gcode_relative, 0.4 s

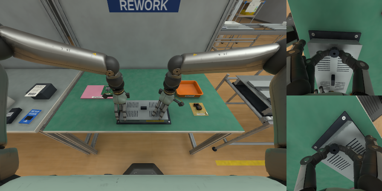R 488 -137 66, -1 0 -100, -76 65 1, 17, tips 0 -18 144, 23 82 144, 0 17 146, -23 87 141. L 488 127 67, -1 -2 -100, 100 -4 -1, 17, tips 0 18 144, 23 -78 145, 0 -17 145, -23 -85 142. Base. Head 0 48. Camera 135 0 579, 67 0 -75, 0 -100 0

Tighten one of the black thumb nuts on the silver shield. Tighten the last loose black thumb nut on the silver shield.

T1 G91 G1 X0.4 Y0.1 Z-0.2 A-0.2 B-0.1 C-50.3 S2.7
T2 G91 G1 X0.3 Y1.1 Z0.0 A0.2 B-0.8 C-50.4 S2.2
